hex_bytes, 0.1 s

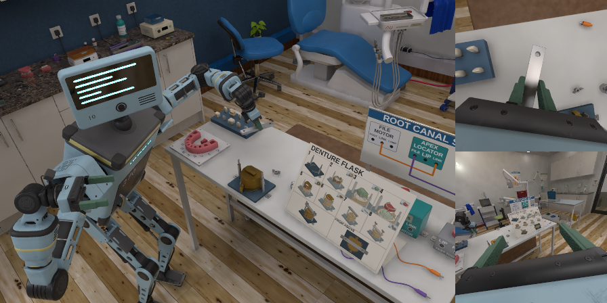R -414 695 771, 99 7 14, 15 -13 -98, 110. L 57 975 1459, 32 94 13, 35 1 -94, 26. Base. Camera 1969, -6 61 79, 100 9 0

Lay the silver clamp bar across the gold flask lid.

8008008008008008000007BC8B37E87B68008E0FF5800800800
